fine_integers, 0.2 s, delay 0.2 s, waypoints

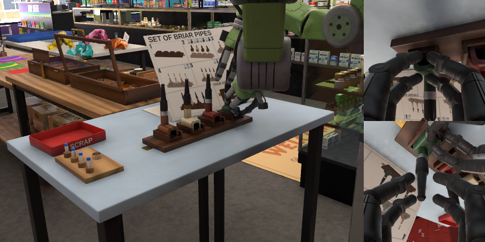R 498 -156 145, 25 24 -94, -70 71 -1, 24, tips 18 -20 146, 18 20 146, -18 20 146, -18 -20 146. L 447 -163 56, 61 -23 -76, 34 94 0, 4, tips 18 10 146, 18 -10 147, -18 -10 146, -18 11 146. Base. Camera -317 713 401, 72 -61 -32, -66 -75 -3
49816,-15628,14489,-10687,25953,1808,2423,1842,-2031,14649,1842,1992,14617,-1842,1992,14617,-1842,-1994,14617,44653,-16323,5585,4249,23980,-1621,404,1841,979,14606,1842,-1025,14664,-1842,-976,14632,-1842,1052,14635,0,0,0

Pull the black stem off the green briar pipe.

50098,-15609,14489,-10689,25966,1820,2430,1842,-1780,14651,1842,1809,14622,-1842,1810,14622,-1842,-1812,14622,44503,-16192,4985,4353,24127,-1582,705,1839,1251,14745,1842,-1054,14675,-1842,-1173,14729,-1842,1011,14698,26,-16,-5
